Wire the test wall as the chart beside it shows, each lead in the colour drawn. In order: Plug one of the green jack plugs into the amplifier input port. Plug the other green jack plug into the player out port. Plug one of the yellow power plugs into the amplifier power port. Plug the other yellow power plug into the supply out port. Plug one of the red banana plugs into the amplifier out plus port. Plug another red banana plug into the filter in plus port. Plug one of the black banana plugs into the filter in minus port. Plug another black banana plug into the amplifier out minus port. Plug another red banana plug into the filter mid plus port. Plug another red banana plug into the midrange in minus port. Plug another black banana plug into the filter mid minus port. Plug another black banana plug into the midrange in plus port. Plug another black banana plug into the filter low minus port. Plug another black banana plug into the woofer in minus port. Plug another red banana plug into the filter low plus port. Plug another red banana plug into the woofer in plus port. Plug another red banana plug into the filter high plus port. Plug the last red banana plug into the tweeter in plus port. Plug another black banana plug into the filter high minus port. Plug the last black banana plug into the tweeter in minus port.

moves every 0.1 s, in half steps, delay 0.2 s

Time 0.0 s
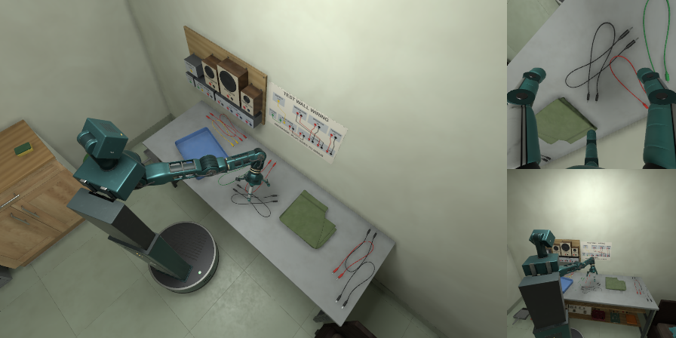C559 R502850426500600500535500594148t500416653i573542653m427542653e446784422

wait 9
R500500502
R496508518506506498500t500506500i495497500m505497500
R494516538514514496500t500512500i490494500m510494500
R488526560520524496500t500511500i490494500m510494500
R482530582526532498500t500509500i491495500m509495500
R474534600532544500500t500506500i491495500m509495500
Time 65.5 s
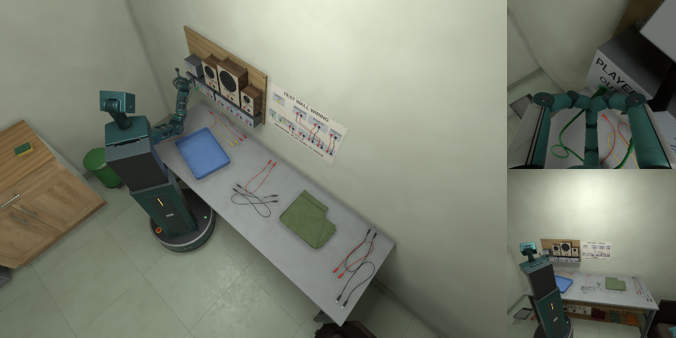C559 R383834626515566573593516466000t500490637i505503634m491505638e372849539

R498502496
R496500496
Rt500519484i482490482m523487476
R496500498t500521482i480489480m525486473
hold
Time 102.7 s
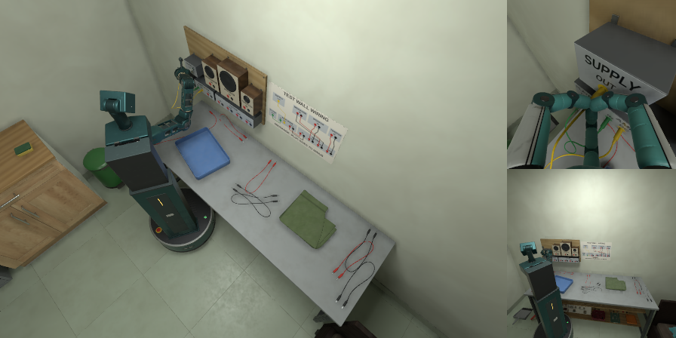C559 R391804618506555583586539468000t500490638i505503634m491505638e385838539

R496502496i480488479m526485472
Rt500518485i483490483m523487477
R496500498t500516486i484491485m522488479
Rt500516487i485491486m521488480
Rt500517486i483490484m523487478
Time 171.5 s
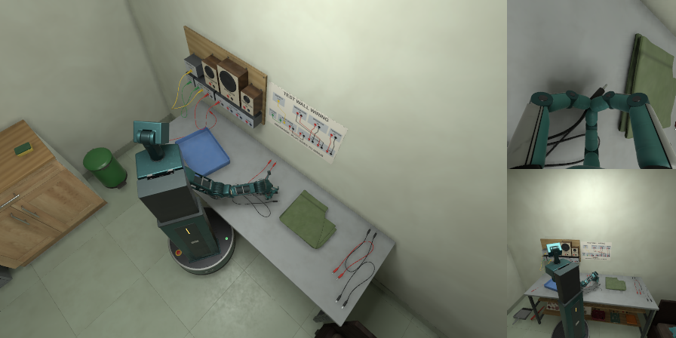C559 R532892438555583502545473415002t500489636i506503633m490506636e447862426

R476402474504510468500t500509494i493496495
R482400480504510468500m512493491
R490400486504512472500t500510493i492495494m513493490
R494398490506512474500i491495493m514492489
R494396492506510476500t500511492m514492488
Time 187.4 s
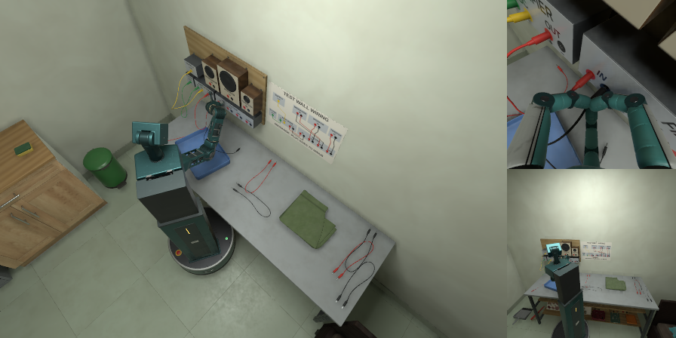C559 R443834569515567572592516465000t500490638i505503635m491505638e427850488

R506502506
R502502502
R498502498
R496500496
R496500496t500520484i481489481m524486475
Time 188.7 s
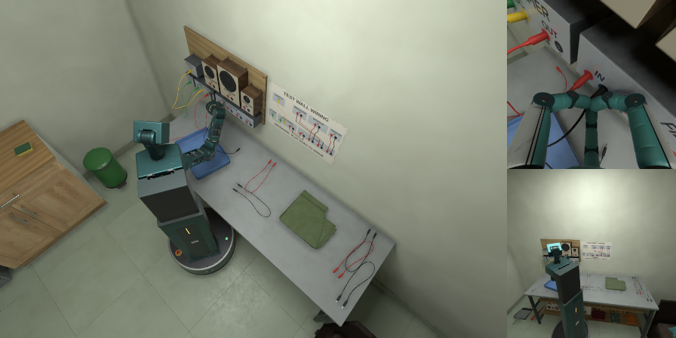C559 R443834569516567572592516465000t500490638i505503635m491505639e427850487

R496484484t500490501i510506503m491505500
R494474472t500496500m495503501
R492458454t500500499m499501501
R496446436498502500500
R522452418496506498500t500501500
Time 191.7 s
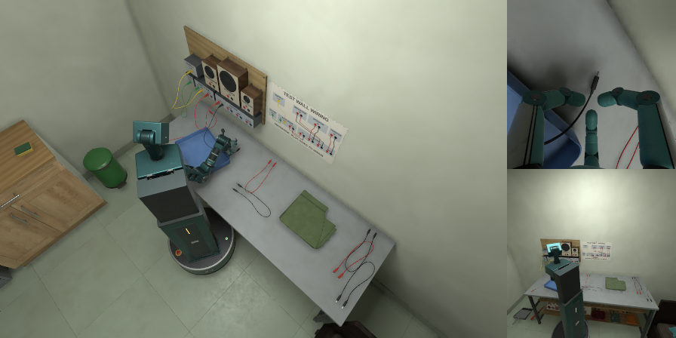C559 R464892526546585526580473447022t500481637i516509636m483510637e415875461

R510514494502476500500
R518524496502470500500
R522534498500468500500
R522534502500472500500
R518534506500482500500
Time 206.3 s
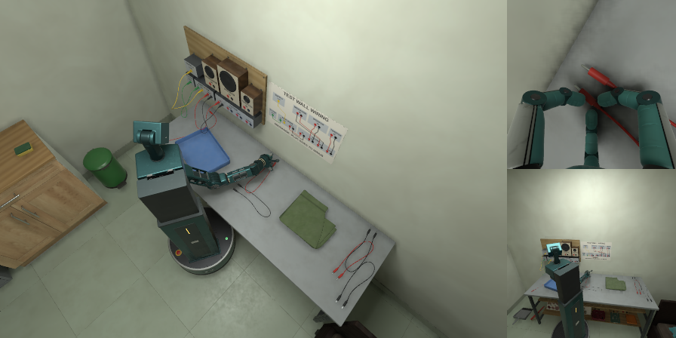C559 R528905503531585543452553430022t500481637i517510636m484509637e438867446

R500502500t500506500i496498501m505497500
R500502498
R500504498t500505500i496497500
Rt500505499i495497499m505497499
R500504502t500505500i495497500m505497500
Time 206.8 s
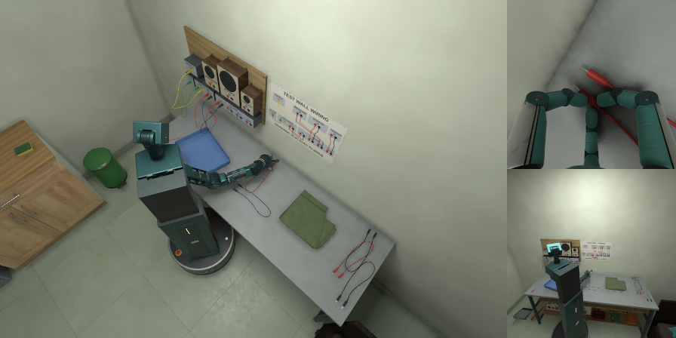C559 R528905502531585543452553430015t500485637i515508637m487508637e438867446

R500506502t500499500i495497500m501500500
Ri498499500
R500506500500500502500t500503497i495497495m506496495
Rt500505498
hold
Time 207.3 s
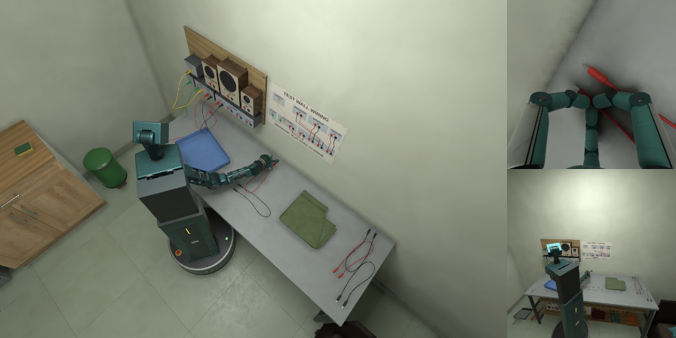C559 R528905502531585543452553430007t500488636i510506638m489506637e438867446

R500504500i495497496m507496496
Rt500503499i494496495m507496495
R500502500m508495494
R500486500t500503499i492496494
R500466500m509495493
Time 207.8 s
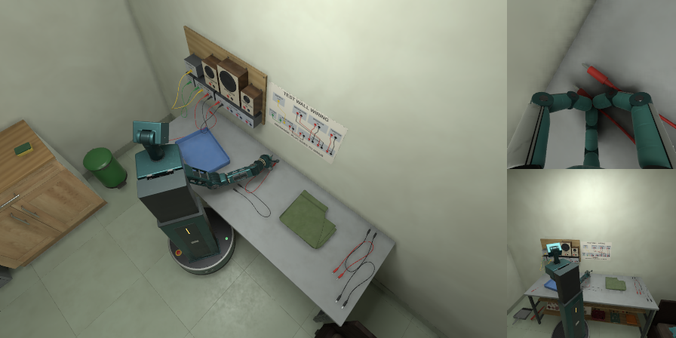C559 R528905502531585543451553431004t500492634i510506637m490506637e438867446

R498442498t500503499i491495493m509495493
R494430494500502498500t500503499i491495493m510494493
R472434472500506492500i490494492m511494492
R448446450500508486500t500503498
R434456438500510484500t500504498i488493491m512493491
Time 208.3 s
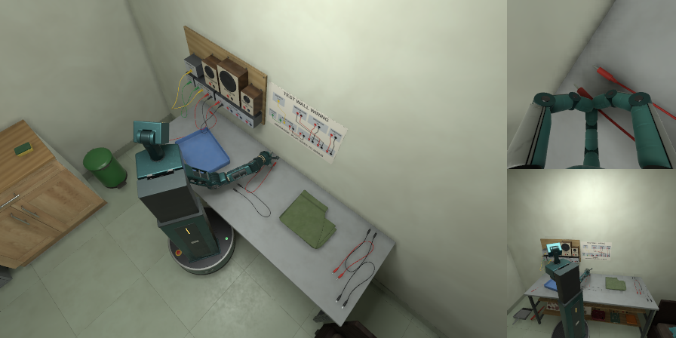C559 R527893501532584543451554431002t500494633i509505637m491505637e438867446

R430458438500510484500i488493490m513493490
R432452440498510486500t500505497i487492489m514492489
R438442446496510488500i486492488m514492488
R448430452494510492500t500506496i485492488m515491487
R456420458492510496500i485491487
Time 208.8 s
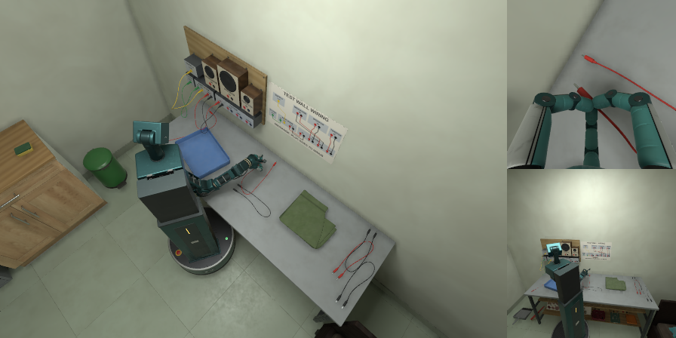C559 R510880485548579539453560435001t500494633i509505637m491505637e421878439

R468410466492508496500t500507495i484491486m516491486
R480404476490508496500m517490485
R492400484488508496500t500508495i483490485
R498396492488508496500i482490484m518490484
R502396496490508496500t500509494m519489483
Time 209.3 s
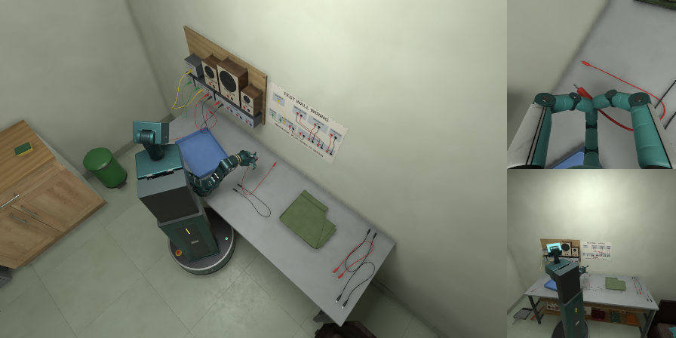C559 R501857476555579529451558435001t500495633i509505637m491505637e422877439

R502396500492508494500i481489483
R502396500492508492500
R502396500494508490500
R502398498496508488500
R502398498498510486500t500509493
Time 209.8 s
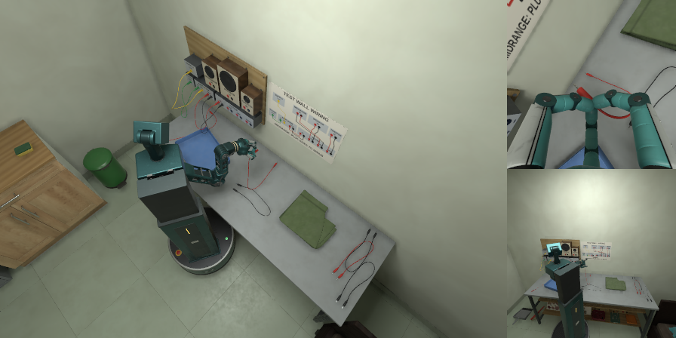C559 R502830475561577518450556434001t500495633i509505638m491505638e444862448

R502398496500510482500
R502398496500510480500
R500398496500510480500
R500398496500508480500
R498400498500508478500
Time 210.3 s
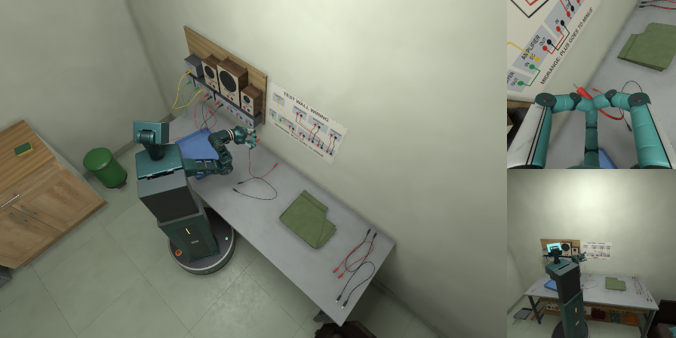C559 R503802474574567512453563438001t500495633i509505638m491505638e457842457

R498400496502508478500
R498398498502508478500
R498398498502508480500
R498398498502508480500
R498400496502508480500
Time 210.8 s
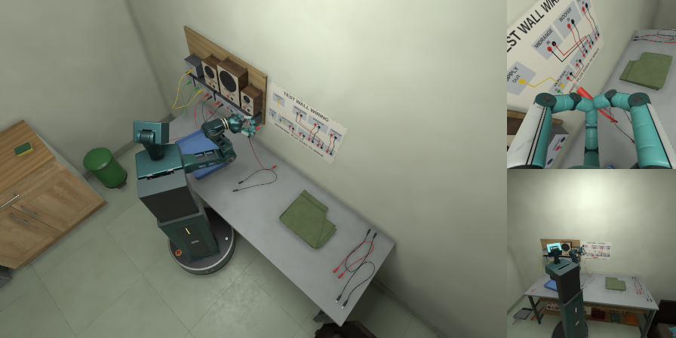C559 R503775473585551507461572442001t500495633i509505638m491505638e462823466

R498400496504508480500
R498400498504510482500
R498398498502510482500
R498398498502508482500t500510493i480488481m521488481
R496398498502508484500i481489482m520489482
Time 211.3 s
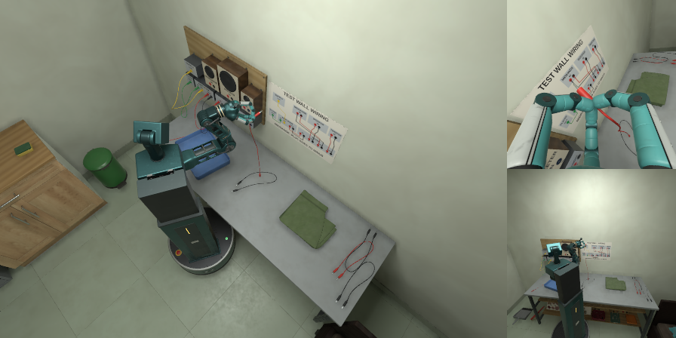C559 R503747472593537501469579447001t500495633i509505638m491505638e463804472

R496400496502510484500t500511492i479488480m522488479
R496406496502510484500t500513490i477487477m524486476
R496416498502508484500t500514488i475486473m525485473
R496428498502506486500
R498440498502504488500t500514488
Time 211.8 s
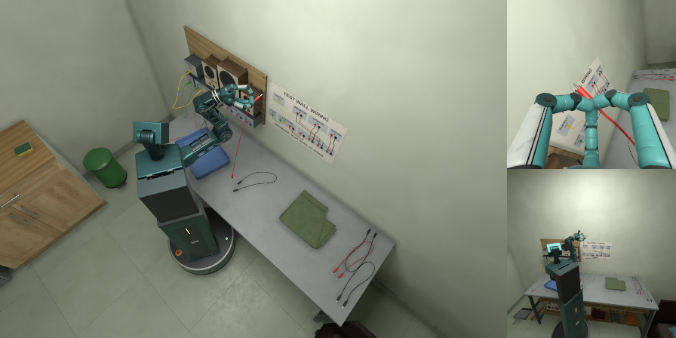C559 R502721471597524493476584451000t500495634i509505638m491505638e459787477

R498452498502502490500t500511491i478487479m522487478
R498464500502502492500t500509493i481489482m520488482
R498480500
hold
hold
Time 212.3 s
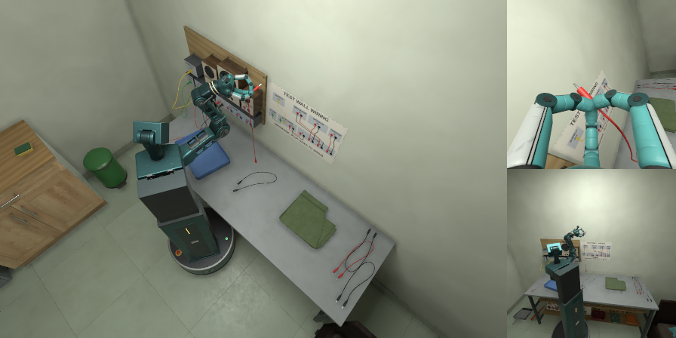C559 R501707470598516490482586453000t500495634i509505638m491505638e456778478

hold
hold
hold
hold
hold
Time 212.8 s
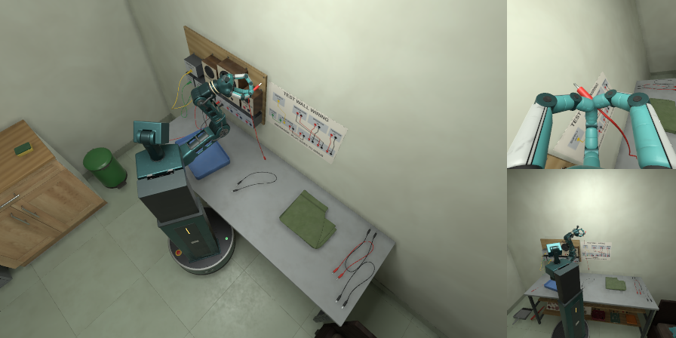C559 R501707470598515490482586453000t500495634i509505638m491505638e456777478

hold
hold
hold
hold
hold
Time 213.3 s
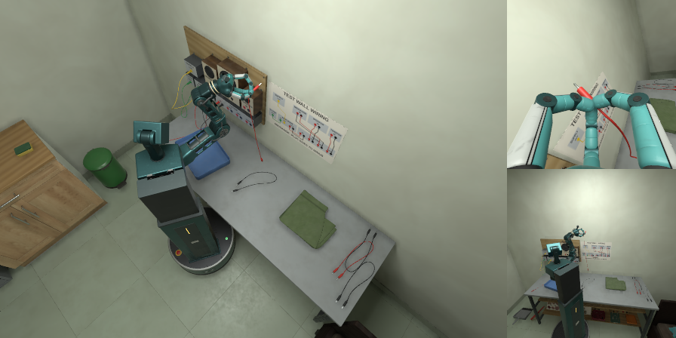C559 R501707470598515491482586453000t500495634i509505638m491505638e456777478

hold
hold
hold
hold
hold
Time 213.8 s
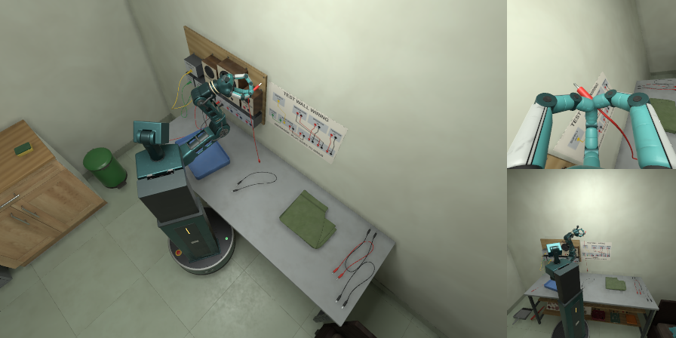C559 R501707470598515491482586453000t500495634i509505638m491505638e456777478

hold
hold
hold
hold
hold
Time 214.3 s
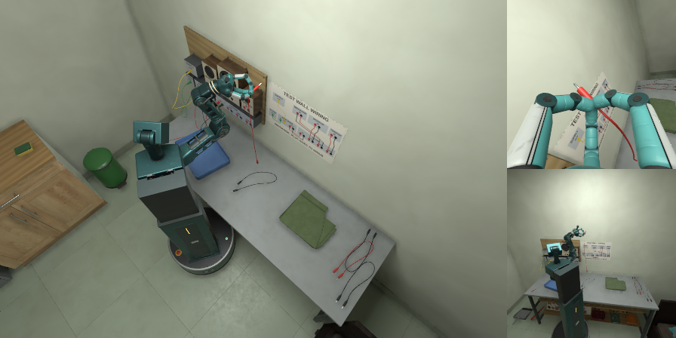C559 R501707470598515491482586453000t500495634i509505638m491505638e456777478

hold
hold
hold
hold
hold
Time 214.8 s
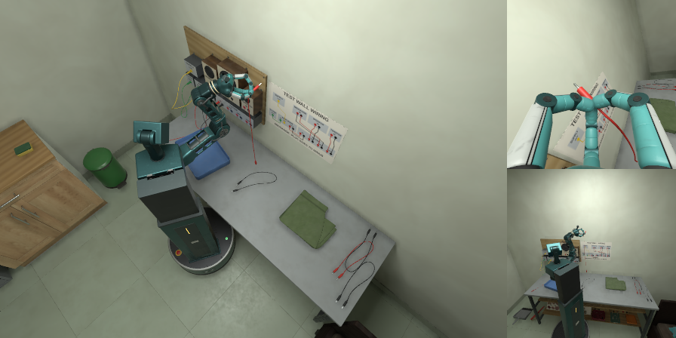C559 R501707470598515491482586453000t500495634i509505638m491505638e456777478

hold
hold
hold
hold
hold
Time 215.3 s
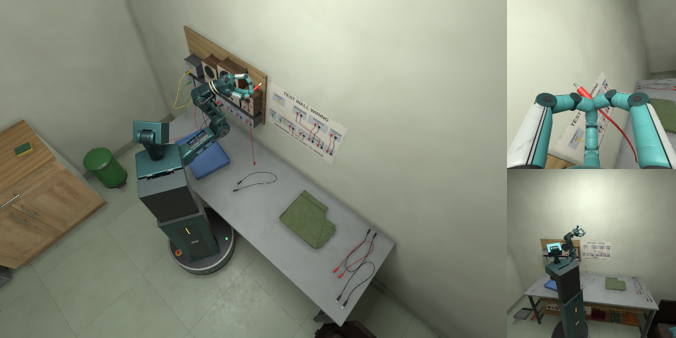C559 R501707470598515491482586453000t500495634i509505638m491505638e456777478

hold
hold
hold
hold
hold
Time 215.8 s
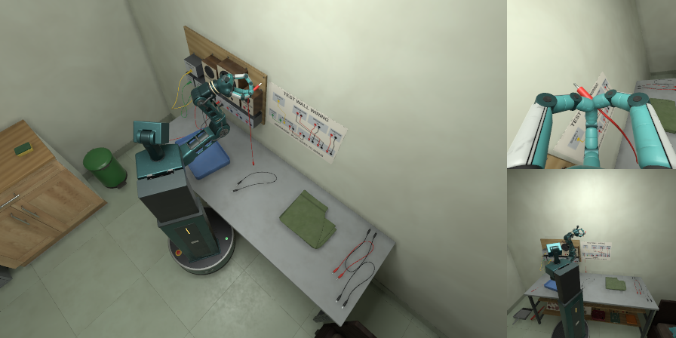C559 R501707470598515491482586453000t500495634i509505638m491505638e456777478

hold
hold
hold
hold
hold
